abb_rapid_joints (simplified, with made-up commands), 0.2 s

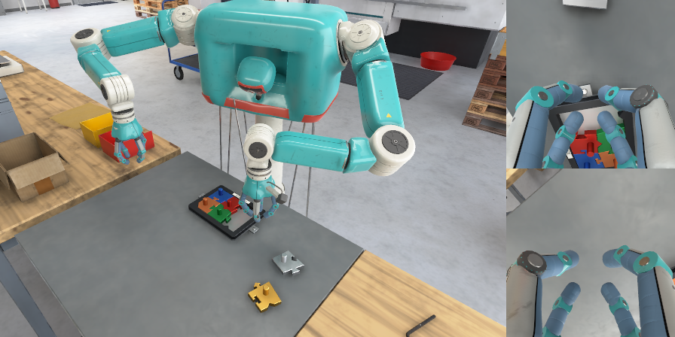R joints 53 67 -65 120 75 -83 -20, 373 -289 148, 0 -1 -100, 10 99 -1, 35, tips 0 -24 123, 24 0 123, 0 24 123, -24 0 123. L joints 48 34 -59 106 -122 96 88, 387 135 97, 0 0 -100, 96 28 0, 25, tips 0 19 123, 19 0 123, 0 -19 123, -19 0 123. Torso joints 597. Base. Camera 976 395 680, -75 -35 -57, -43 90 0
T_ROB_R: MoveAbsJ [52.7,67.0,-64.5,120.2,74.8,-82.7,-20.5], v10, fine, tool0;
T_ROB_R: g_MoveTo 35.0;
T_ROB_R: Set_thumb [0.0,-24.2,123.1];
T_ROB_R: Set_index [24.4,0.0,122.7];
T_ROB_R: Set_middle [0.0,24.2,122.6];
T_ROB_R: Set_ring [-24.1,0.0,122.8];
T_ROB_L: MoveAbsJ [47.6,33.7,-58.9,105.9,-122.0,96.4,87.9], v10, fine, tool0;
T_ROB_L: g_MoveTo 25.1;
T_ROB_L: Set_thumb [0.0,19.0,122.7];
T_ROB_L: Set_index [19.3,0.0,122.9];
T_ROB_L: Set_middle [0.0,-19.5,122.8];
T_ROB_L: Set_ring [-18.9,0.0,122.8];
Set_torso [597.3];
Set_base [0.0,0.0,0.0];

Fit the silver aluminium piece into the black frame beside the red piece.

T_ROB_R: g_MoveTo 35.2;
T_ROB_R: Set_thumb [0.0,-24.6,123.2];
T_ROB_R: Set_index [25.4,0.0,122.2];
T_ROB_R: Set_middle [0.0,24.4,122.6];
T_ROB_R: Set_ring [-24.2,0.0,122.8];
T_ROB_L: MoveAbsJ [46.5,39.9,-57.0,103.4,-120.3,92.8,80.2], v300, fine, tool0;
T_ROB_L: g_MoveTo 25.5;
T_ROB_L: Set_thumb [0.0,19.3,122.3];
T_ROB_L: Set_index [19.3,0.0,122.7];
T_ROB_L: Set_middle [0.0,-19.5,122.5];
T_ROB_L: Set_ring [-19.5,0.0,122.6];
Set_base [0.1,0.0,0.0];
